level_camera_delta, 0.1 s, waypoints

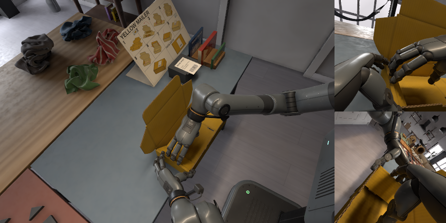R 2 716 302, -16 99 -5, -57 -13 -81, 96, tips 17 -17 120, 30 112 120, 6 110 122, -18 111 119. L -32 727 243, 32 61 72, 88 9 -47, 96, tips 16 17 119, 30 -112 120, 6 -114 120, -18 -109 120. Base. Camera 794, -8 83 55, 100 10 0

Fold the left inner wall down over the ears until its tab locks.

R503514505504500494500t500499499i500500500m500475502r500502499 L499505503499500498500t501491503i500505502m500503501r500500500 B500500499
